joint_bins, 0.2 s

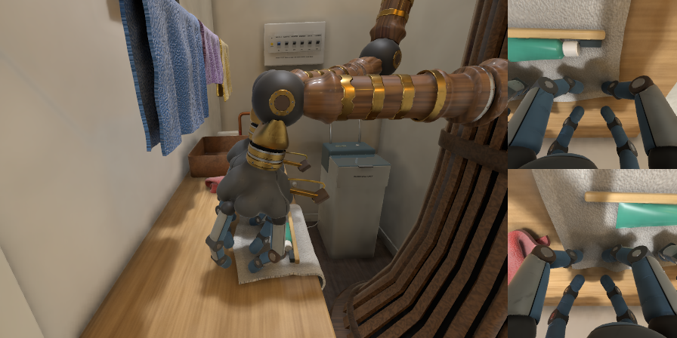R joints -34 12 -6 76 -8 -77 -4, 578 98 886, 25 0 -97, 68 71 18, 51, tips 0 -36 179, 36 0 179, 0 35 179, -34 0 179. L joints 4 -4 -3 95 0 -76 -46, 574 245 886, 25 0 -97, -69 71 -18, 51, tips 0 35 179, 35 0 179, 0 -36 179, -36 0 179. Torso joints 667. Base. Camera 534 632 1202, 3 -93 -36, -100 -2 -3

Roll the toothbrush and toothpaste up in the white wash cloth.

129 129 128 126 126 133 128 70 128 129 128 128 128 128 128 128 128 128 128 128 128 129 128 126 128 136 128 68 128 128 128 128 128 128 128 128 128 128 128 128 128 128 128 128
